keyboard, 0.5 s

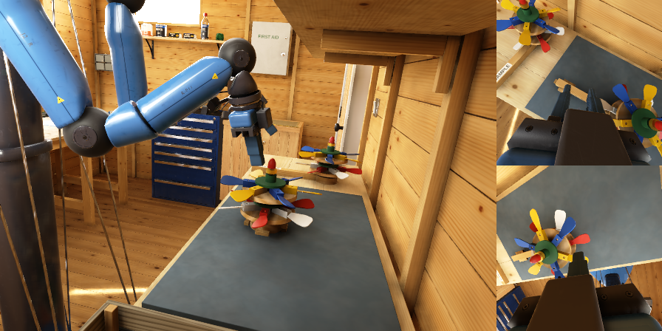R 35 189 715, 26 96 13, -35 22 -91, 0. L 88 177 1074, 67 73 8, 12 0 -99, 33. Base. Camera 432, 2 27 96, 100 -8 0

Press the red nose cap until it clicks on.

R> d11 f5 w52 k6 q19 j3
